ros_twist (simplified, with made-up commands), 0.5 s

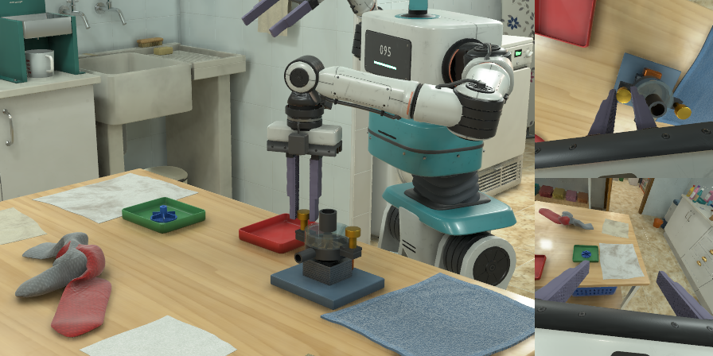R 300 -361 394, 84 7 -54, 14 -98 10, 128. L 481 300 131, 0 0 -100, -73 68 0, 26. Base. Camera 1131 1721 668, -36 -89 -29, -93 38 -1

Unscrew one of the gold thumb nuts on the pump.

right_twist: {linear: {x: 0.000, y: 0.000, z: 0.000}, angular: {x: 0.00, y: 0.00, z: 0.00}}
right_gripper: {position: 0.128}
left_twist: {linear: {x: 0.000, y: 0.000, z: 0.000}, angular: {x: 0.00, y: 0.00, z: 2.23}}
left_gripper: {position: 0.019}
cmd_vel: {linear: {x: 0.000, y: 0.000}, angular: {z: 0.000}}
